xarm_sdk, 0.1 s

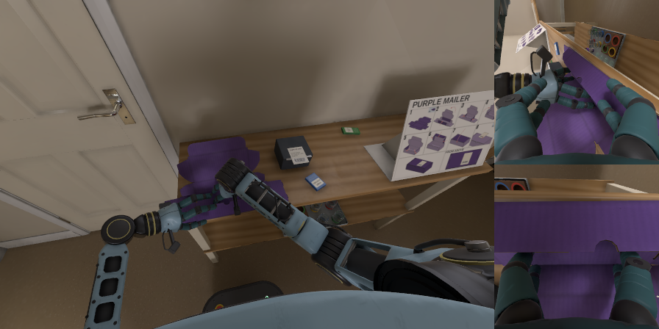R 456 -30 820, 30 0 -95, -1 100 0, 112, tips 19 -66 131, 19 67 131, -19 66 131, -19 -66 131. L 380 65 881, 27 -87 -42, -2 43 -90, 84, tips 19 50 131, 19 -50 131, -19 -50 131, -19 42 132. Base. Head -12 53. Camera 120 -14 1424, 59 -12 -80, -20 -98 0
right.set_servo_cartesian([456.0, -29.7, 820.2, -180.0, 17.6, -179.3])
right.set_gripper_position(850)
right.move_thumb(18.6, -66.2, 131.0)
right.move_index(18.6, 67.2, 131.3)
right.move_middle(-18.6, 65.9, 131.4)
right.move_ring(-18.6, -65.9, 131.4)
left.set_servo_cartesian([380.1, 64.6, 880.7, -115.0, 5.7, -165.4])
left.set_gripper_position(638)
left.move_thumb(18.7, 50.1, 131.0)
left.move_index(18.6, -49.9, 130.9)
left.move_middle(-18.6, -49.9, 130.9)
left.move_ring(-18.6, 41.6, 132.1)
base.move(0.0, 0.0, 0.0)
head.move(-11.5, 52.8)

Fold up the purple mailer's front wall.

right.set_servo_cartesian([455.0, -30.2, 806.8, -180.0, 17.9, -179.1])
right.set_gripper_position(779)
right.move_thumb(20.6, -60.6, 133.0)
right.move_index(18.6, 62.2, 132.1)
right.move_middle(-18.6, 66.2, 131.3)
right.move_ring(-18.6, -66.2, 131.3)
left.set_servo_cartesian([385.8, 64.2, 878.1, -116.4, 6.8, -165.6])
left.set_gripper_position(639)
left.move_thumb(18.9, 50.6, 131.2)
left.move_index(18.6, -50.0, 130.7)
left.move_ring(-18.6, 41.7, 132.1)
base.move(0.1, -0.1, 0.0)
